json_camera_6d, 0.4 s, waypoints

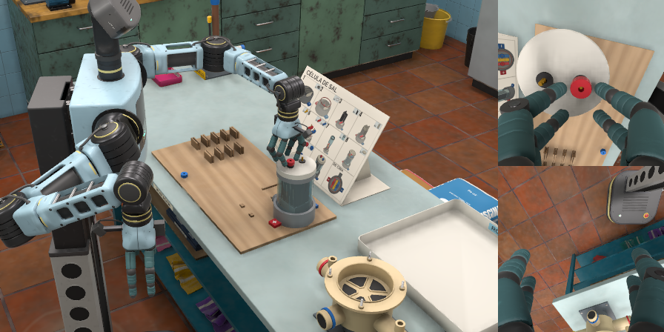R -224 219 1395, 0 84 54, -10 -53 84, 112, tips 19 -66 131, 19 66 131, -19 66 131, -19 -66 131. L 110 -27 1953, -1 84 54, -75 35 -56, 31, tips 19 23 131, 19 -24 131, -19 -23 131, -19 23 131. Base. Camera 1248, 0 -85 -53
{"right": {"position": [-0.224, 0.219, 1.395], "rotation": [-0.995, 0.050, -0.086, -0.099, -0.534, 0.840], "gripper": 0.112, "thumb": [0.019, -0.066, 0.131], "index": [0.019, 0.066, 0.131], "middle": [-0.019, 0.066, 0.131], "ring": [-0.019, -0.066, 0.131]}, "left": {"position": [0.110, -0.027, 1.953], "rotation": [0.665, 0.405, -0.628, -0.747, 0.354, -0.563], "gripper": 0.031, "thumb": [0.019, 0.023, 0.131], "index": [0.019, -0.024, 0.131], "middle": [-0.019, -0.023, 0.131], "ring": [-0.019, 0.023, 0.131]}, "base": [0.000, 0.000, 0.000]}

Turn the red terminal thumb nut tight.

{"right": {"position": [-0.224, 0.219, 1.395], "rotation": [-0.995, 0.052, -0.085, -0.099, -0.532, 0.841], "gripper": 0.112, "thumb": [0.019, -0.066, 0.131], "index": [0.019, 0.066, 0.131], "middle": [-0.019, 0.066, 0.131], "ring": [-0.019, -0.066, 0.131]}, "left": {"position": [0.104, -0.017, 1.937], "rotation": [0.960, -0.141, 0.241, 0.279, 0.514, -0.811], "gripper": 0.030, "thumb": [0.019, 0.023, 0.132], "index": [0.019, -0.023, 0.131], "middle": [-0.019, -0.023, 0.131], "ring": [-0.019, 0.024, 0.131]}, "base": [0.000, 0.000, 0.000]}
